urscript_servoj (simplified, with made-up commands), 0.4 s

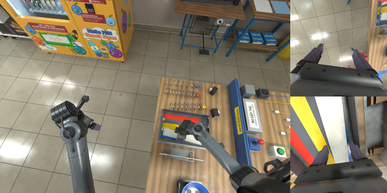R joints -16 14 3 76 -27 -58 -22, 268 -338 37, -1 0 -100, -72 69 0, 66. L joints 18 -6 -13 92 16 -107 120, 520 118 350, 3 -12 -99, -86 -52 3, 94. Torso joints 771. Base. Camera 214 -30 1043, 39 -22 -90, -49 -87 0
right: servoj([-0.2837, 0.2389, 0.0529, 1.3343, -0.4700, -1.0099, -0.3835])
right: rq_move(75)
left: servoj([0.3073, -0.1036, -0.2236, 1.6039, 0.2729, -1.8736, 2.1018])
left: rq_move(0)
set_torso([0.771])
set_base([0.000, 0.000, 0.0000])

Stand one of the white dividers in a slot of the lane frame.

right: servoj([-0.2617, 0.2453, 0.0255, 1.2762, -0.4378, -0.9699, -0.3968])
